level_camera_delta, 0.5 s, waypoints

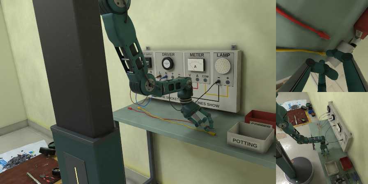R 287 493 1033, 55 69 -47, 53 -72 -45, 32, tips 0 29 106, 19 11 152, -19 11 153. Base. Camera 1357, -2 26 96, 100 9 0

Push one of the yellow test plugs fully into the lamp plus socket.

R500515500500500500499t500500499i501501501m500500500 B500500500
